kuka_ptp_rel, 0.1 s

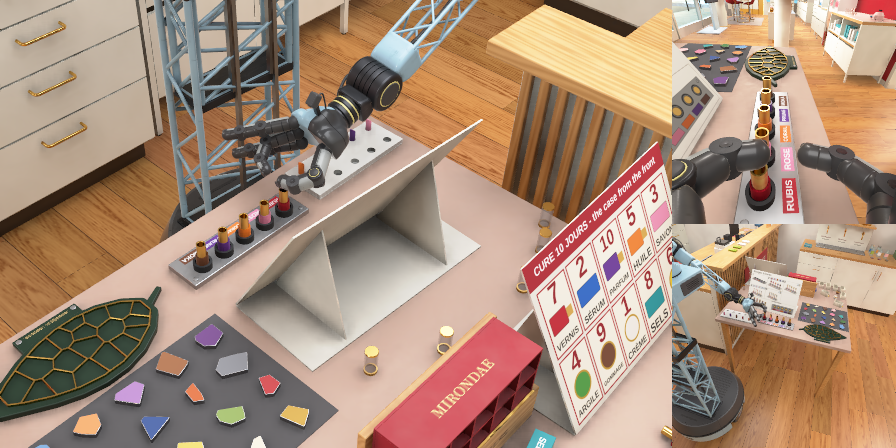R joints -43 104 -44 118 122 -11 96, 449 -343 935, -1 -95 -32, -100 1 0, 24, tips 0 -25 158, 30 122 159, 0 22 160, -30 124 157. Torso joints 787. Base. Camera 1425 -1145 1982, -52 52 -68, 69 72 2

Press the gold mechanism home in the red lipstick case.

PTP_REL {A1 0.25, A2 0.25, A3 0.41, A4 -0.60, A5 0.15, A6 -0.48, A7 0.06}
GRIP(23.1)
